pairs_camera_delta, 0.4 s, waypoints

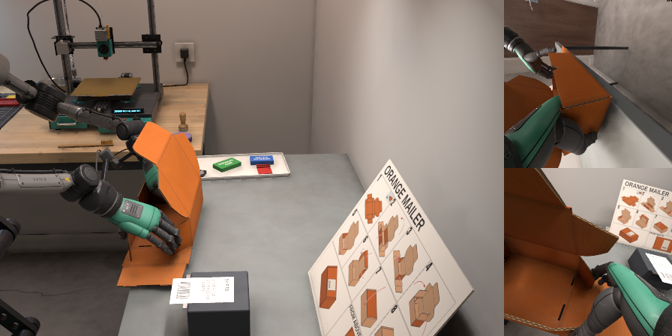R -219 153 1254, 6 66 74, 99 5 -13, 96, tips 15 -18 120, 20 103 125, 4 102 126, -12 97 121, -28 97 105. L -188 76 1496, 75 58 32, 4 -52 85, 4, tips 16 -32 124, 21 -53 124, 3 -51 126, -12 -52 121, -27 -51 109. Base. Camera 1571, -1 -91 -41

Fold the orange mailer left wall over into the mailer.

R: position x=+12 y=+0 z=+1 rotation rx=-0.1 ry=-0.4 rz=+0.0 thumb thumb_x=+0 thumb_y=+0 thumb_z=+0 index index_x=+1 index_y=-1 index_z=+1 middle middle_x=+0 middle_y=+0 middle_z=+0 ring ring_x=+0 ring_y=+1 ring_z=+0 | L: position x=+17 y=+4 z=+3 rotation rx=-0.4 ry=+1.3 rz=-1.7 grip=-4 thumb thumb_x=+1 thumb_y=-17 thumb_z=-6 index index_x=+0 index_y=+5 index_z=-2 middle middle_x=+1 middle_y=+6 middle_z=-3 ring ring_x=+0 ring_y=+1 ring_z=-1 little little_x=+0 little_y=+0 little_z=+0 | base forward=+0 left=+0 turn_left=+0.0
